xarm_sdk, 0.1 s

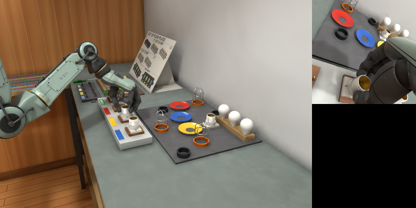R 457 217 81, 0 0 -100, 99 -12 0, 26, tips 19 32 148, 31 77 150, 8 78 149, -13 51 67. Base. Camera 419 -762 512, 15 91 -39, 98 -17 -3
arm.set_servo_cartesian([457.4, 217.2, 81.3, 180.0, -0.2, 83.3])
arm.set_gripper_position(191)
arm.move_thumb(19.2, 32.5, 148.3)
arm.move_index(30.9, 77.3, 150.0)
arm.move_middle(8.2, 77.5, 149.1)
arm.move_ring(-13.2, 51.4, 67.3)
base.move(0.0, 0.0, 0.0)

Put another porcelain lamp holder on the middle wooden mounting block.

arm.set_servo_cartesian([457.4, 217.2, 82.2, 180.0, -0.2, 83.3])
arm.set_gripper_position(89)
arm.move_thumb(19.3, 33.5, 148.3)
arm.move_index(31.0, 76.4, 150.0)
arm.move_middle(8.2, 76.6, 149.1)
arm.move_ring(-13.2, 50.9, 67.8)
